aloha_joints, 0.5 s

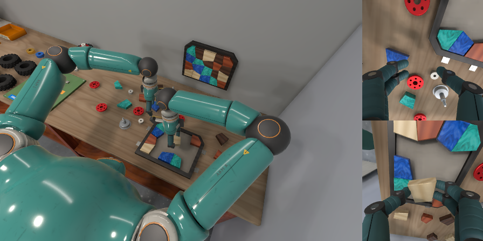R joints 128 57 -95 120 108 -82 69, 386 -113 973, -1 -14 -99, 97 26 -5, 40, tips 0 -30 145, 12 29 147, -12 26 146. L joints 114 47 -81 93 -78 86 -96, 500 55 965, 1 -1 -100, -97 -24 0, 52, tips 0 35 146, 12 -34 146, -12 -34 147. Torso joints 436. Base. Camera 56 -244 1610, 55 18 -81, 41 -91 7
[1.998, 0.821, -1.419, 1.621, -1.369, 1.496, -1.681, 0.41, 0.000, 0.035, 0.146, 0.012, -0.034, 0.146, -0.012, -0.034, 0.147, 2.229, 1.003, -1.651, 2.095, 1.887, -1.423, 1.210, 0.32, 0.000, -0.030, 0.145, 0.012, 0.029, 0.147, -0.012, 0.026, 0.146, 0.436, 0.000, 0.000, 0.000]

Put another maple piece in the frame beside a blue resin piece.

[2.001, 0.822, -1.417, 1.623, -1.368, 1.497, -1.680, 0.41, 0.000, 0.035, 0.146, 0.012, -0.034, 0.147, -0.012, -0.034, 0.147, 2.275, 0.808, -1.681, 2.136, 1.954, -1.297, 1.829, 0.20, 0.000, -0.019, 0.142, 0.012, 0.021, 0.145, -0.012, 0.019, 0.145, 0.435, 0.000, 0.000, 0.000]
